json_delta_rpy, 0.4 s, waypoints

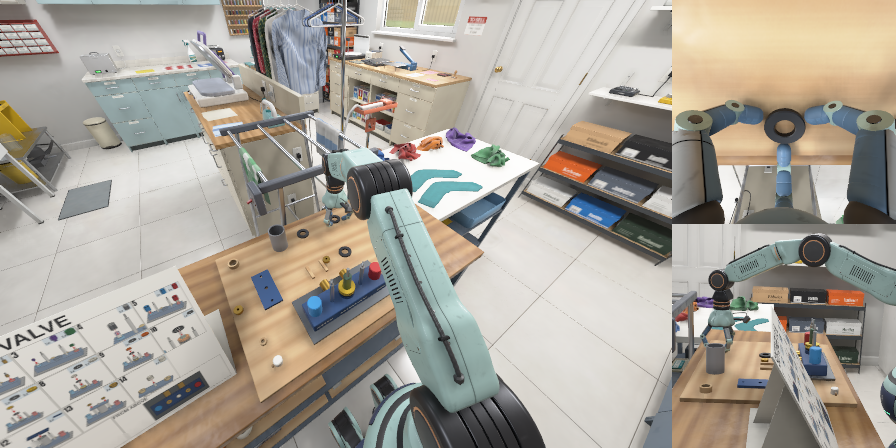R 605 -196 14, 0 0 -100, 51 86 0, 50, tips 0 -33 134, 29 17 134, -29 17 134. Base. Camera 43 165 634, 60 -39 -69, -55 -84 0

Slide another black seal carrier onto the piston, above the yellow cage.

{"arm": {"position": {"x": 0.0, "y": 0.1, "z": -4.2}, "grip": 0.29, "thumb": {"thumb_x": 0.0, "thumb_y": 5.1, "thumb_z": -1.1}, "index": {"index_x": -3.9, "index_y": -3.0, "index_z": -1.2}, "middle": {"middle_x": 4.0, "middle_y": -2.0, "middle_z": -1.2}}, "base": {"forward": -0.1, "left": 0.2, "turn_left": 0.0}}
